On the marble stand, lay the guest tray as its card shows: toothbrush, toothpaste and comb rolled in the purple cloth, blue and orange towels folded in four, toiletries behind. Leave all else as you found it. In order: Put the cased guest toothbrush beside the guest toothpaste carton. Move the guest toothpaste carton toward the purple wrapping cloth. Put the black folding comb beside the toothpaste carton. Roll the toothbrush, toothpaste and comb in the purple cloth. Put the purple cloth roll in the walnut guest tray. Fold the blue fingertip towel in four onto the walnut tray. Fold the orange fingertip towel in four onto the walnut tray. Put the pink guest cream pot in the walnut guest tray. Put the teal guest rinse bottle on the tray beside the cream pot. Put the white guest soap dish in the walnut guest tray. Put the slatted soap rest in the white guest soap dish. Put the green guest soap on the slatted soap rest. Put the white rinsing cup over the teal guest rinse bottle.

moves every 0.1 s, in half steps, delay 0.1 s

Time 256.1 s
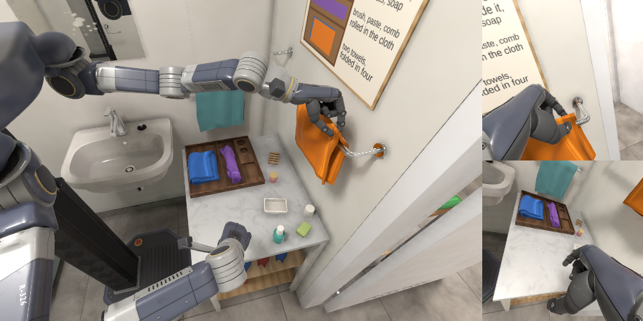C547 R488666318484599505529500596047t515504625i515589625m507543574r490540566l478539559e428608247 L555587356549580466413545480000t516466624i516446625m507455565r490458557l479459552e448588413

hold
hold
hold
hold
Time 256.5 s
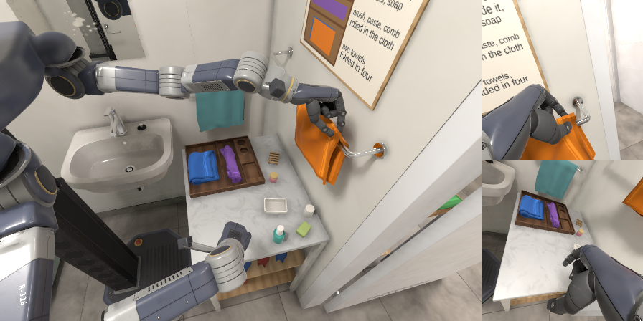C547 R488666318484599505529500596047t515504625i515589625m507543574r490540566l478539559e428608247 L555587356549580466413545480000t516466624i516446625m507455565r490458557l479459552e448588413

hold
hold
hold
hold
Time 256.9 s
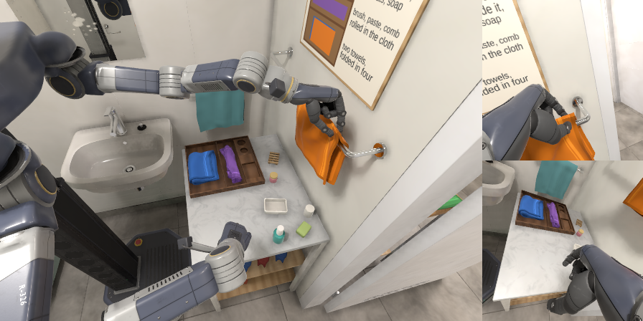C547 R488666318484599505529500596047t515504625i515589625m507543574r490540566l478539559e428608247 L555587356549580466413545480000t516466624i516446625m507455565r490458557l479459552e448588413

hold
hold
hold
L493488508502500499500t500493498i501508497
L490476513503498500500t501491498i502510497m500500499r500499499l500499499
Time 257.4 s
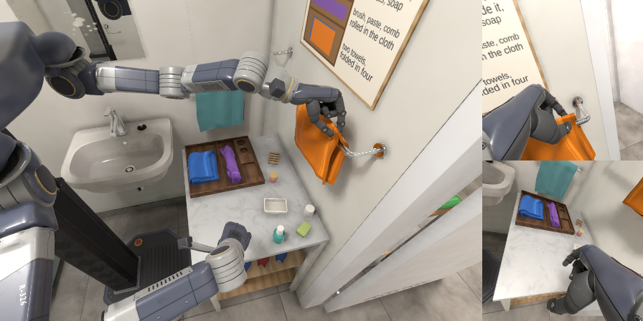C547 R488666318484599505529500596047t515504625i515589625m507543574r490540566l478539559e428608247 L555587356549580466413545480000t516466624i516446625m507455565r490458557l479459552e448588413

L486462521503498500500t501490497
L484454525504498499500i502510496m500500498
L481446531507496499500t500489497i501510496e501468517
L478442533507496499500i501510496r500500499
